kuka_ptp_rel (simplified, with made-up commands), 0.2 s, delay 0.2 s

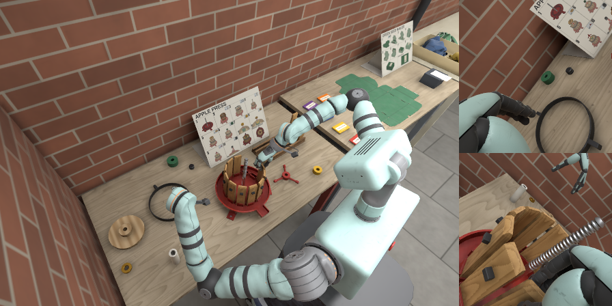R joints 107 63 -104 115 104 -29 9, 465 -70 183, 2 4 -100, 37 93 4, 7, tips 13 28 104, 18 47 106, 3 48 105. L joints 42 39 12 110 97 -134 53, 524 318 242, 0 0 -100, -96 30 0, 81, tips 13 10 103, 18 -89 104, 3 -90 105. Torso joints 219. Base. Camera 79 527 1092, 46 -46 -76, -68 -73 3

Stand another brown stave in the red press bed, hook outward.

R: PTP_REL {A1 0.03, A2 0.01, A3 -0.02, A4 0.03, A5 -0.04, A6 0.01, A7 0.05}
R: GRIP(13.8)
R: SET_thumb({thumb_x 0.1, thumb_y -2.4, thumb_z 0.2})
R: SET_index({index_x 0.1, index_y 2.3, index_z 0.1})
R: SET_middle({middle_x 0.0, middle_y 2.2, middle_z 0.1})
